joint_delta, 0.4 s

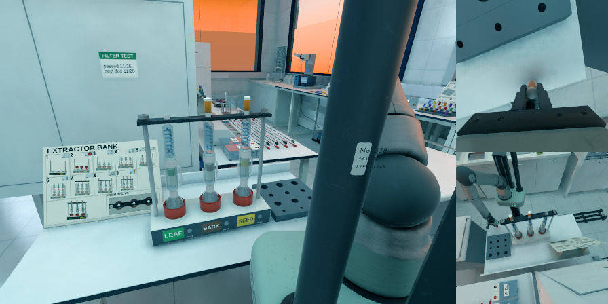R joints 10 43 -4 135 57 4 -70, 366 -82 49, 0 0 -100, 0 -100 0, 21. Torso joints 568. Base. Camera -281 272 569, 93 0 -36, 0 -100 1

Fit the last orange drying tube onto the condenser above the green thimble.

R407449400516476572539479 B500500500
